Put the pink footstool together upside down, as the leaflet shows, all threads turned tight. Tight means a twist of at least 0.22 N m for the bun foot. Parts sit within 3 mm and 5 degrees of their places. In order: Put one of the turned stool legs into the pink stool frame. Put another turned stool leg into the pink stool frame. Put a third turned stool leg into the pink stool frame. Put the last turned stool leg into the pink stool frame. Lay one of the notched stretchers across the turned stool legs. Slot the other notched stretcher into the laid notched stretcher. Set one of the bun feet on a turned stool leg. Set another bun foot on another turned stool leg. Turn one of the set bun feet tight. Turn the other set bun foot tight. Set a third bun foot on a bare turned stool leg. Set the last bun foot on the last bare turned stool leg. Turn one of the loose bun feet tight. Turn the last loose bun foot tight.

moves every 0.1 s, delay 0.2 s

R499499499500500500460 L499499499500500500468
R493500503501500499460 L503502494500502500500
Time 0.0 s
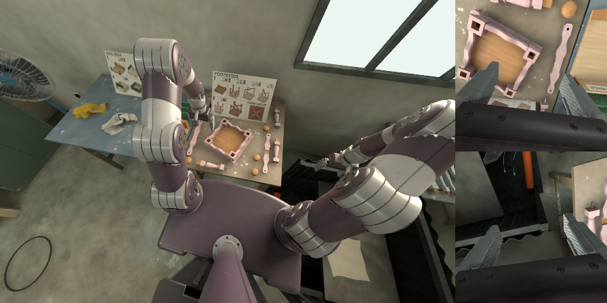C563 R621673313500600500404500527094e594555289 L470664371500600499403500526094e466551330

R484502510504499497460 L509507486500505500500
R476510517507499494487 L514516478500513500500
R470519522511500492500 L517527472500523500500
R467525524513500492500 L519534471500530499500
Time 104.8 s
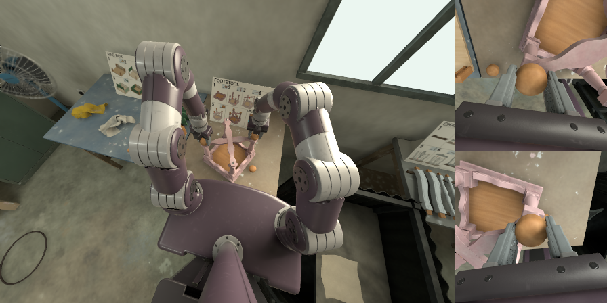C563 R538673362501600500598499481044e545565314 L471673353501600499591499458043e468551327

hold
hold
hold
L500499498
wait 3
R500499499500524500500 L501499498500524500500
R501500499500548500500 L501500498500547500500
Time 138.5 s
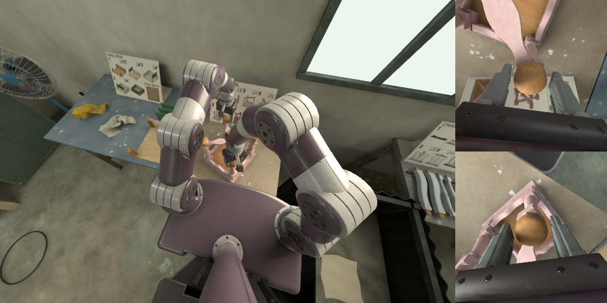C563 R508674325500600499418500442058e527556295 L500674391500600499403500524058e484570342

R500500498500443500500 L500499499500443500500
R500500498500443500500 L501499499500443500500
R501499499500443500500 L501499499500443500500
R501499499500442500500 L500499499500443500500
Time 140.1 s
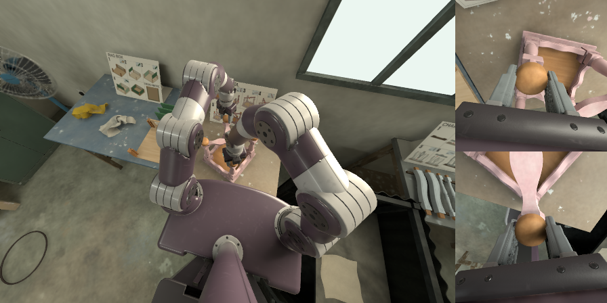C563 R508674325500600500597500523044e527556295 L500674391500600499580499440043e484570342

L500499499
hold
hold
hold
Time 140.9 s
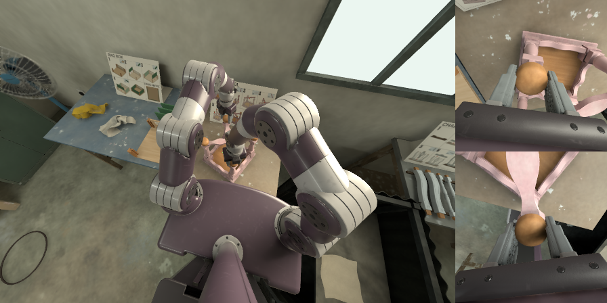C563 R508674325500600500600500499044e527556295 L501674391500600499564499423043e484570342

R501501499500557500500 L500500499500557499500
R501501499500557500500 L501500499500557500500
R501500499500558500500 L501500499500557500500
R501500499499558500500 L501500499500557499500
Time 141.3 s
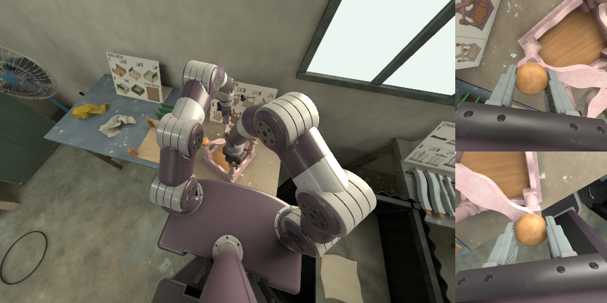C563 R508674326500600500566500425044e527556295 L501674391501600499484499401043e484571342

R500500499499557500500 L501500499500558499500
R500501498500557500500 L501500499500558499500
R500501498500557500500 L501500499501557499500
R501500499499557500500 L501500499501557499500
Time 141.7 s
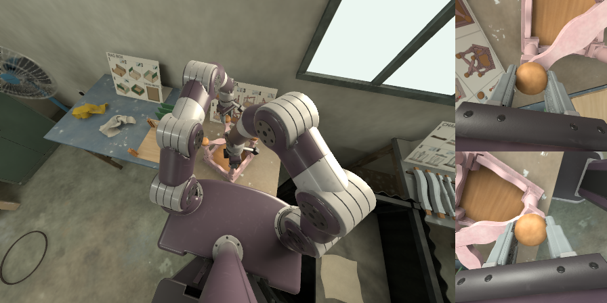C563 R508674326500600500487500401044e527556295 L501674391500600499415500447043e484571342

R501500499499557501500 L501500500500557499500
R501500499500558500500 L501500500500557499500
R500501499500558500500 L501500499500557499500
R500501499500557500500 L501500498501557499500
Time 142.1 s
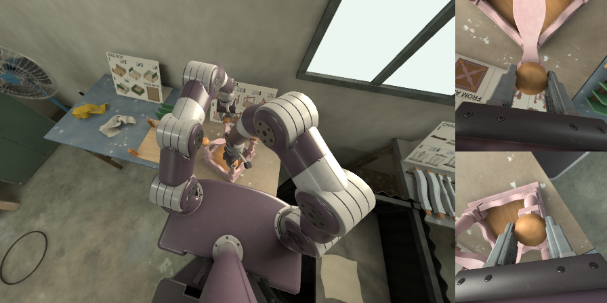C563 R508674325500600500417500445044e527556295 L501674391500600498404501528043e484571342

R501501499500557501500 L501500498500557499500
R501500499500557501500 L501500499500557499500
R501500499500557500500 L501500499500558499500
R500500499500555500500 L501500499500555500500
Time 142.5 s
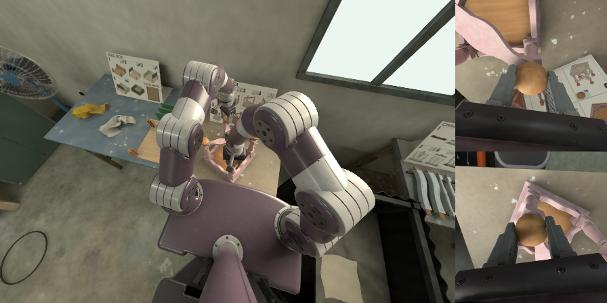C563 R508674326500600500404500526044e527556295 L501674391500600499458501591043e484571342

R500500499500543500500 L501500498500543500500
R500500499500529500500 L501500498500530500500
R501500499500523500500 L500500499500523500500
R501500499500522500500 L500500499500522500500
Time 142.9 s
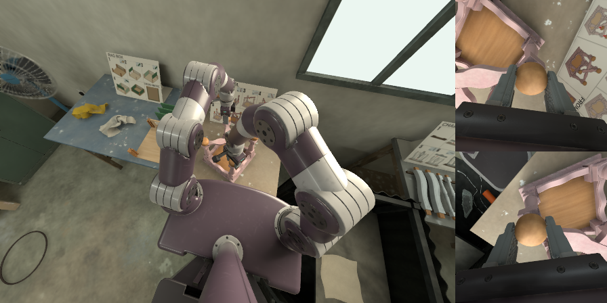C563 R508674325500600500444500583044e527556295 L501675391500600499527501596043e484571342

R501500499500522500500 L500500499500522500500
R501500499500522500500 L501500499500522500500
R501500499500522500500 L500500499500522500500
R501500499500521500500 L500500499500521499500
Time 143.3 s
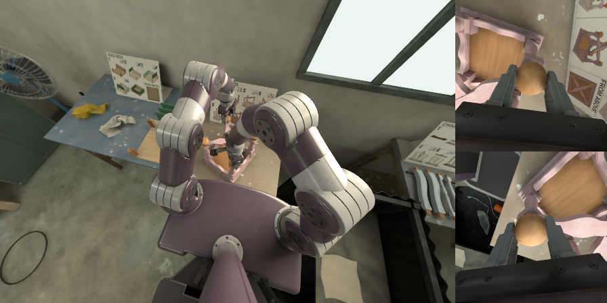C563 R508674325500600500474500596044e527556296 L501675391500600499557501582043e484571342

R501500499500516500500 L500500499500516500500
R501500499500510500500 L500500499500511500500
R501499499500497500500 L500499499500497500500
hold
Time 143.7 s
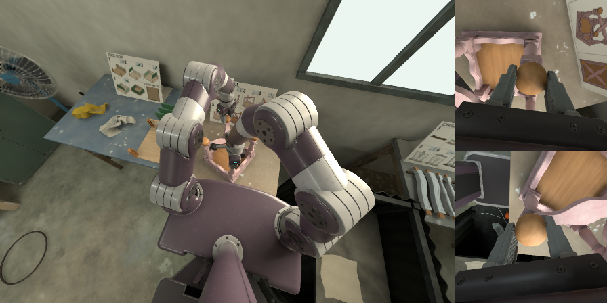C563 R508674325500600500499500600044e527556295 L501675391500600499576501565043e484571342

hold
hold
hold
R500499499500505500500 L501499499500505500500
R500499499500510500500 L501499499500510500500
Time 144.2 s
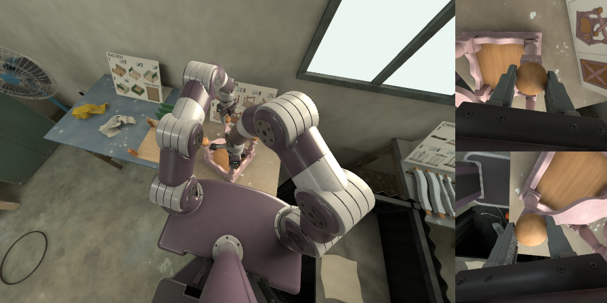C563 R508674325500600500496500600044e527556295 L501675390500600499574501567043e484571342

R500499499500509500500 L501499499500508500500
L500499499500504500500
hold
hold
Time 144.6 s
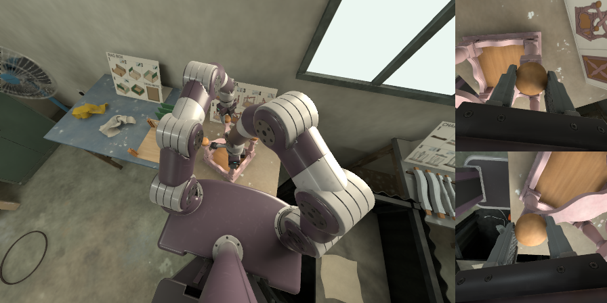C563 R508674325500600500505500600044e527556295 L501675390500600499579501561043e484571342

R501499499500501500527 L501499499500502500527
hold
hold
hold
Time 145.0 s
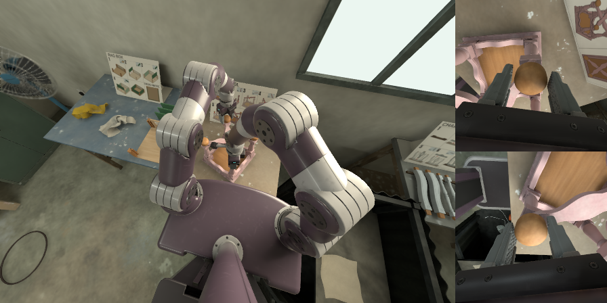C563 R508674325500600500505500600071e527556295 L501675391500600499580501560070e484571342

L500497499
L500489499
R500498499 L500480498
R498488499 L499474498
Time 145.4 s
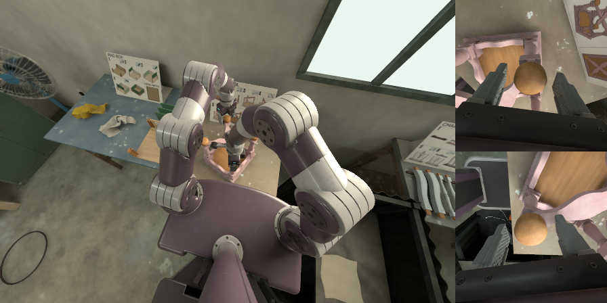C563 R508674325500600500506500600071e527556295 L501673391500600499581500559070e484570341

R495477499 L498470499500499500500
R493468499 L496465499500498500500
R493462498 L494462499
R492456496500499500500 L492466499500498501500
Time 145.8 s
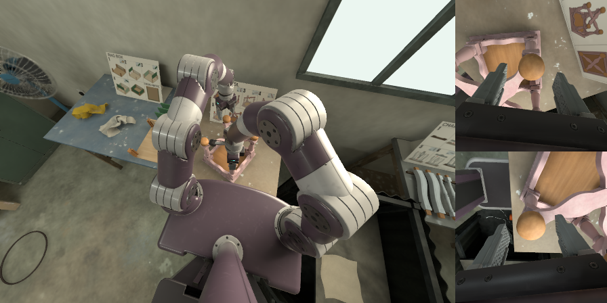C563 R506665325500600500506500600071e528551291 L500661391501600499580500560070e482562337

R492452492500497500500 L492474500500498501500
R494455482500495500500 L495485500
R497464472499493500500
R503485463499491500500
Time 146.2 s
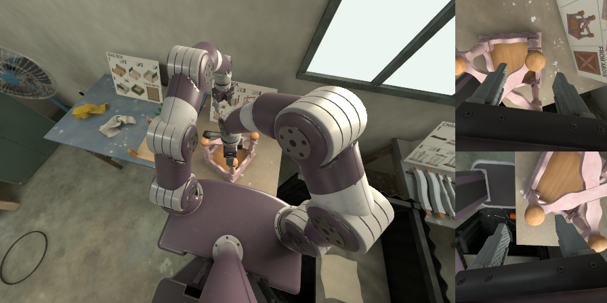C563 R503646322500600501502499600071e534541280 L497650391500600499578500562070e480557334

R509505459499491500500
R511517464499492500500
R500499499500500500500
hold
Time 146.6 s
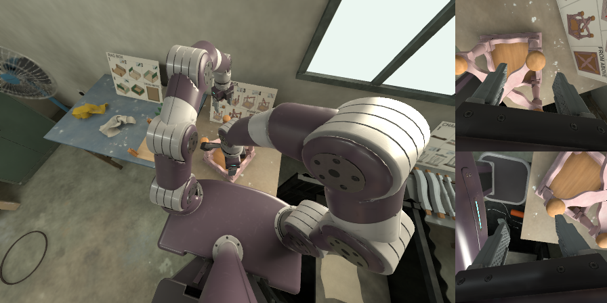C563 R505645307500600501489499599071e537537271 L496649391500600499578501562070e479557334

hold
hold
R501500498
hold
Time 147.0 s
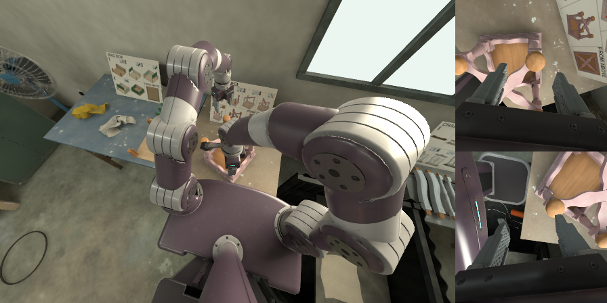C563 R504643310500600501492499600071e537537271 L497650391500600499578501562070e480557334

hold
hold
hold
hold
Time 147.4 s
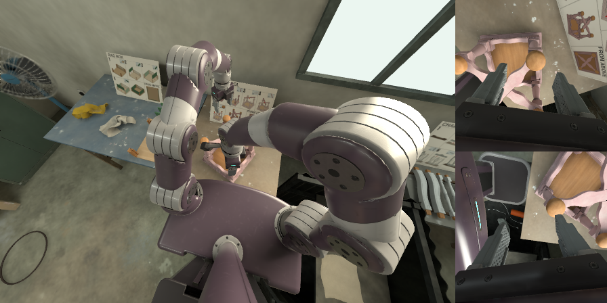C563 R504643311500600501492499600071e537538272 L496650391500600499578501562070e480557334

hold
hold
hold
hold
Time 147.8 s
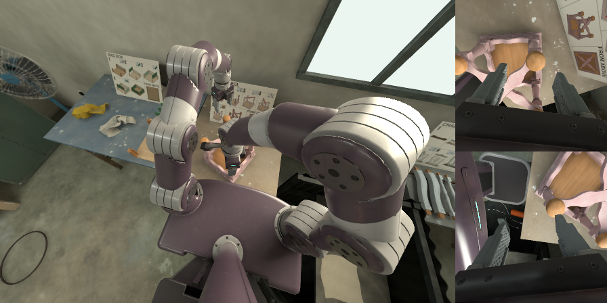C563 R504643311500600501492499600071e537538272 L496650391500600499578501562070e480557334

hold
hold
hold
hold
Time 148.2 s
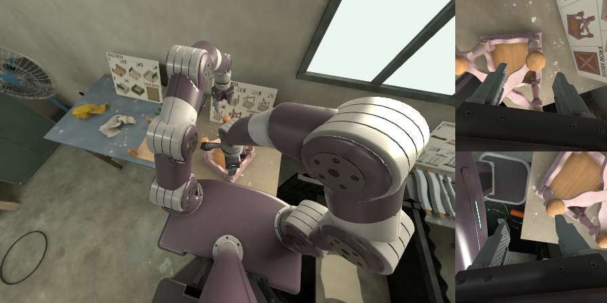C563 R504643311500600501492499600071e537538272 L497650391500600499578501562070e480557334

done
